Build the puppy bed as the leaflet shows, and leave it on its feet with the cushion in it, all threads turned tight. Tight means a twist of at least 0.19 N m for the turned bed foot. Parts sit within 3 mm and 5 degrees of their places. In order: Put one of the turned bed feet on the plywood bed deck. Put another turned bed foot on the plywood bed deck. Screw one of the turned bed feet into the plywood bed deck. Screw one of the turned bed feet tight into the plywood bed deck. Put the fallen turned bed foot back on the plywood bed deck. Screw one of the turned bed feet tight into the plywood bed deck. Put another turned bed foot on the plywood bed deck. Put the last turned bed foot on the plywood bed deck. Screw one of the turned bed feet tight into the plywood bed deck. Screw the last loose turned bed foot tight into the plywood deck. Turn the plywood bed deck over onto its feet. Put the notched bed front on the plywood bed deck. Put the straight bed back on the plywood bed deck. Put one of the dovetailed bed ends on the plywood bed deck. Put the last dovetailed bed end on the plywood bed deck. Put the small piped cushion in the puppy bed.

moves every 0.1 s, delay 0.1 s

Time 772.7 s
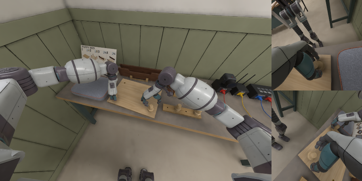C550 R530641340529596498405529507064t522515653i533600655m509600654e628607280 L452655372488595527463470588045t522475653i534409655m509409655e369567315 E505550

L502501501501442499500
L502500502501443499500
L501500503501445499500e482498482
L501500503501447499500
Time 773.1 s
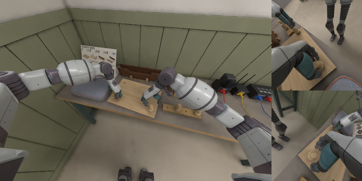C550 R530641340529596498405529507064t522515653i533600655m509600654e628608280 L452655372471595510411470533045t522475653i534409655m509409655e363567308 E505550

L501499503501450499500
R500501500 L500501502501452499500
L500500502501453499500e488512482
L499500502502453500500e490527478
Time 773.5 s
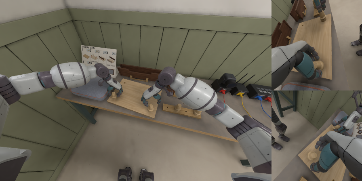C550 R530642341529596498405529507064t522515653i533600655m509600654e628608281 L452656372472595489411470467045t522475653i534409655m509409655e358568303 E505550

L498501501501453500500e494532479
L497500502501453500500
L497498502502452501500m500501500
L497500501502452501500m500502499
